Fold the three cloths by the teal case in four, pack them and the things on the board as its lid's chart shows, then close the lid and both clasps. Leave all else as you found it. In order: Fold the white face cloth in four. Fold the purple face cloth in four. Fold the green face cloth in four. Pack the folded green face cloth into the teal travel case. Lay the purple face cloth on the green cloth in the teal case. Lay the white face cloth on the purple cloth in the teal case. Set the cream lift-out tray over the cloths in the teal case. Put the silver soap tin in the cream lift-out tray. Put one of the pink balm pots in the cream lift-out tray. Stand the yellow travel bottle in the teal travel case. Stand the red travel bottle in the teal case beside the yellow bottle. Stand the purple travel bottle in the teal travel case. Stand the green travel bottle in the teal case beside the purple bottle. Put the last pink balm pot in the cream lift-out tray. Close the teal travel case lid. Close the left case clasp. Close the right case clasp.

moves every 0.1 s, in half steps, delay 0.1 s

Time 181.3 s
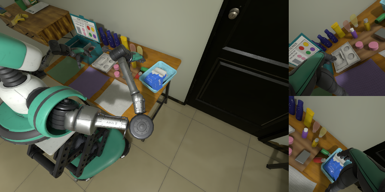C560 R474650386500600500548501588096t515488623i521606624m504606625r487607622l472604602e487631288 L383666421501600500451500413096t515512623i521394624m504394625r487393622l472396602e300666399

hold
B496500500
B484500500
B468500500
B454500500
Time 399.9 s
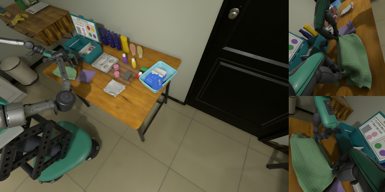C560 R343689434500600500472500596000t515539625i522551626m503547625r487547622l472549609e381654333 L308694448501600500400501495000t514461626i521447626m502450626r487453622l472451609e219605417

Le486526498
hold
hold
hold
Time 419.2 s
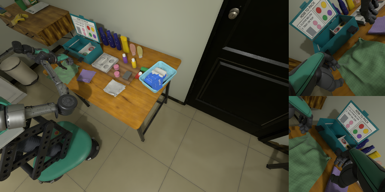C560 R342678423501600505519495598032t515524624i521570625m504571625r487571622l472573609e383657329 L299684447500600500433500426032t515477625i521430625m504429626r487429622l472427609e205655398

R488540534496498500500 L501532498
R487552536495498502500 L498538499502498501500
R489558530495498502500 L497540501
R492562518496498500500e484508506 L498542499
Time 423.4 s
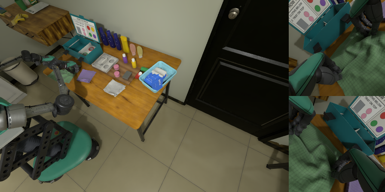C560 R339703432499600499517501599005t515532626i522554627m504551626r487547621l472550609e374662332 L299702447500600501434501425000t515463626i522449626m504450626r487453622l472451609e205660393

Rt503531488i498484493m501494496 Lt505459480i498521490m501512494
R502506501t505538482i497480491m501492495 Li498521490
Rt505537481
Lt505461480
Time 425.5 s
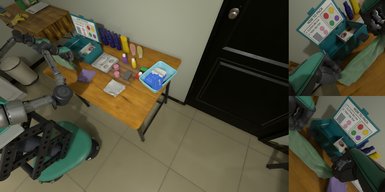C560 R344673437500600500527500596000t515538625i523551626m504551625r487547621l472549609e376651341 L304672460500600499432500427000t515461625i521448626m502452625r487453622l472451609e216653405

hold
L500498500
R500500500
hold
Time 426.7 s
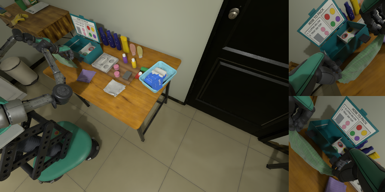C560 R344672438500600500528500596000t515538625i523551626m504551625r487547621l472549609e375650342 L305671461500600500432500427000t515461625i521448626m502452625r487453622l472451609e217652406

hold
hold
hold
hold
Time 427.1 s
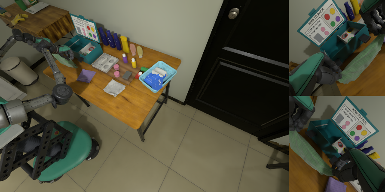C560 R344672438500600500528500596000t515538625i523551626m504551625r487547621l472549609e375650342 L305671461500600500432500427000t515461625i521448626m502452625r487453622l472451609e217652406

R509500515 L509500515
R517502531 L515502530
R518506534503498499500 L517506531503500499500
R510514522505498498500 L511512520505500498500
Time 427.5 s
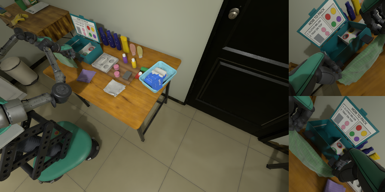C560 R346673442500600500528500596000t515538625i523551626m504551625r487547621l472549609e375649344 L307671465500600500432500427000t515461625i521448626m502452625r487453622l472451609e220652407

R497524492512500497500 L495522491509500493500
R482532466519500495500 L480532465514500488500
R476536453519500495500 L472536453515502485500
R475536452519500495500 L474534454514502487500
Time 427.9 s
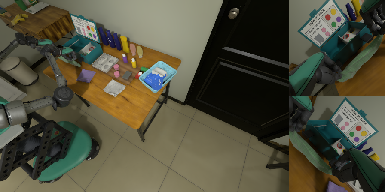C560 R344679438503599511527488596000t515538625i523551626m504551625r487547621l472549609e377656337 L305678461508599509432512427000t515461625i521448626m502452625r487453622l472451609e212656401

R476536455518500494500 L475536457514500488500
R477538458518500494500 L477536458514500488500
R479536458518500494500e510526452 L478536456513500486500
R479538458517500496500e507524453 L479538458513500486500
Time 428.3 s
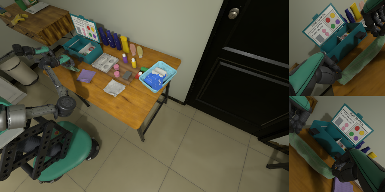C560 R340687430507597524526475593000t516538624i523552626m504551625r487547621l472549609e379663326 L300685453517597518434525429000t515461625i521448626m502452625r487453622l472451609e199657391

R478540460517500496500e502526453 L479540458514500488500
R478542460517500496500e498528454 L479540458514502488500
R479540458516500494500e498526454 L479538458511502489500
R477536458515500495500e495522455 L477536458511500489500
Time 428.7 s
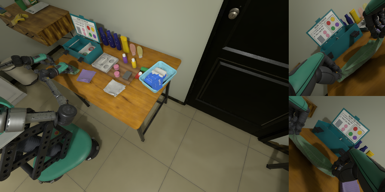C560 R335695422510593536525463589000t516538624i523552626m504551625r487547621l472549609e379668316 L296693445525593527436537432000t515460625i521448626m502452625r487453622l472451609e190657380

R477534458515500495500e495520456 L477534458510500491500
R477530458512500497500e495518461 L478530456510500491500
R481526464508500497500 L481524464507500494500
R485518474505500498500 L485516474504500495500
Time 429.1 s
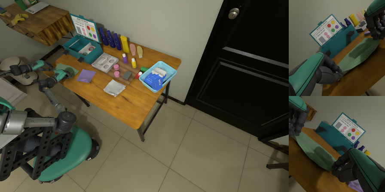C560 R331700414512589543524455586000t516538624i523552626m504551625r487547621l472549609e378671310 L292699437530589533439545435000t515460625i521447626m502452625r487453622l472451609e186659370

R493508486 L492508488
hold
R501500498500500500500 L500500500
hold
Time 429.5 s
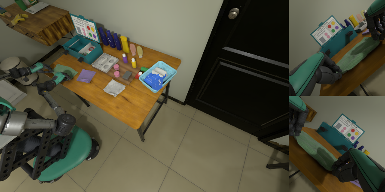C560 R330702412513588545524453585000t516538624i523552626m504551625r487547621l472549609e377673307 L290700435532588534440547435000t515460625i521447626m502452625r487453622l472451609e184660365

R500500500
Rt504535482
R500498500t502524489i497491496m500497497r500506501l498506501 L500498500t503474488i499513495m502503497r500496500l499494501
R500496500t500501498i499507499m500511500r500513501l498515502 L500496500t501499497i500495499m502488500r498482502l498485501
R500494500t500485500i499517500m500516500r499520501l499522501 L500494500t500517499i499482499m501482500r499479500l499478500
R498494499t500479501i500519499m500513500r500520500l501516500 L501494498t500522500i499481499m501480501r500484500l501484500
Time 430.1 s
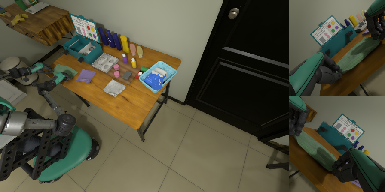C560 R330701412513588545524453585000t515540624i521554626m504555625r487552622l471555610e377673307 L290700435532589534440547435000t515459624i522446627m503448625r487447622l471445610e184660365

R498494499m500513500 L501494498i499484499m501485500r502493498l501491499
R501494498t500493500m500507500l502506499 L498494499t500508500i500494500m501492500r501494499l501494499
R501494498t500498500i500501500 L498494499t500501500i500499500m500498500l501496499e495492507
hold
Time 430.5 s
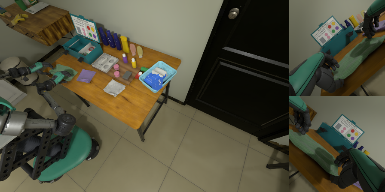C560 R330700412513588545524453585037t515521624i521573625m504572625r487572622l472573610e378672307 L290699435532589534440547435037t515480624i521427625m504427625r488429621l472427609e183659365

R500494500 L500496500
R500494500 L500494500
hold
hold
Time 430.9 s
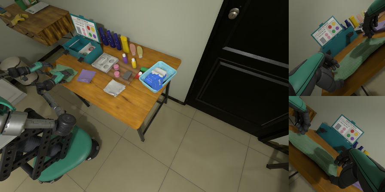C560 R330699411513588545524453585037t515521624i521572625m504573625r487572622l473575609e378672307 L290698435532589534440546435036t515479624i521427625m504428626r487427621l473425609e183658366

hold
R500488500497500501500 L500486500498504504500
R502476501492500503500 L501472503495510507500
R503460503488500503500 L502460505492516509500
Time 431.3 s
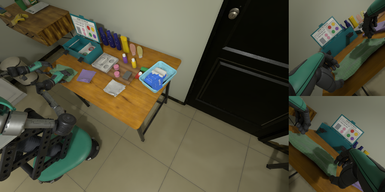C560 R330697411512589543525455586037t515521624i521572625m504573625r487572622l473575609e378672308 L290695435531590532437544437036t515479624i521427625m504428626r487427621l473425609e182654370

R506454502485500505500 L502456505488520512500
R509452499485500505500e511482526 L504456506488522512500
R512454497485500505500e514480523 L504460506490524513500
R518456494486500503500e515480517 L505466509492524514500
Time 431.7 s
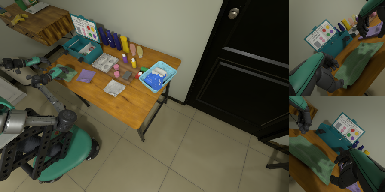C560 R331689411510593535526464590037t515521624i521572625m504573625r487572622l473575609e379670311 L291688435527594522425535443036t515479624i521427625m504428626r487427621l473425609e180641382

R522460494488500503500e515482511 L507468509492524514500
R530462491488500503500e519480506 L509470510493526512500
R537464490488500503500 L513474510493526512500
R542464488488500503500 L518480508493526512500
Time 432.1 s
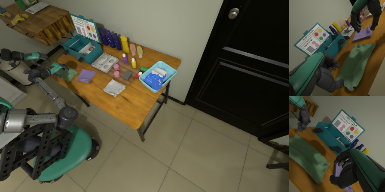C560 R336681409507596526526473593037t515521624i521572625m504573625r487572622l473575609e383666314 L292682437521597513413524457036t515479624i521427625m504428626r487427621l473425609e182632389

R543468486488500503500 L519484506491526511500
R539474486490500504500 L515490506493520510500
R531482489492500503500 L511494505495514507500
R518490494 L506498502498508504500
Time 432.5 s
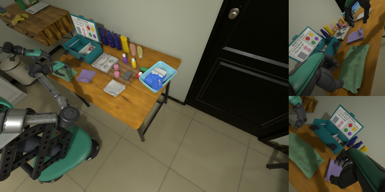C560 R345675406505598518527481594037t515521624i521572625m504573625r487572622l473575609e387662313 L295679438515599505406515471036t515479624i521427625m504428626r487427621l473425609e188638394

L502498501
hold
L500500500500500500500
hold
R501500498 Lt500501500i500499500m500499500r500499500l500499500
R505498498498500499500 L504500500499506502500
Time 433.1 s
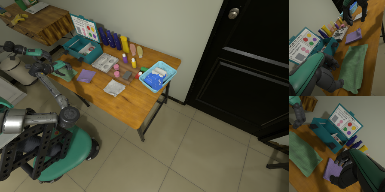C560 R346675406504598517527482595037t515521624i521572625m504573625r487572622l473575609e388661312 L296679438514599504405514473036t515479624i521427625m504428626r487427621l473425609e190640395

R512498498497500501500 L507500499498512504500
R519498497496500500500 L514502497500520504500
R523498497495500502500 L519504497499526506500
R526494496495500502500 L523506497499528506500
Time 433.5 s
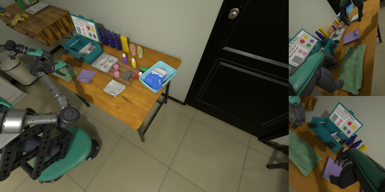C560 R349674405504599515527485595037t515521624i521572625m504573625r487572622l473575609e390659311 L298679438512599503402512483038t515480624i521427625m504427626r487426621l473424609e195643398

R528496496495500502500 L524510495499530506500
R528496496493500501500 L523512492499530506500
R528496496493500501500 L525514493499528506500
R528496496495502502500 L525516493501528507500
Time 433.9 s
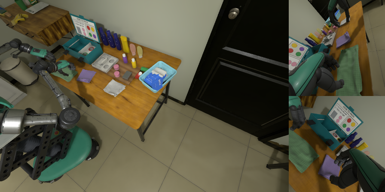C560 R354674405503599511527489596037t515521624i521572625m504573625r487572622l473575609e391658310 L302681437508600501400508502038t515480624i521427625m504427626r487426621l473424609e201647401

R528496495495502502500 L525520493501528507500
R527496494493500501500 L525522493499528506500
R526496496 L527522492499528506500
R526496496496500500500e512484492 L531528489499530506500
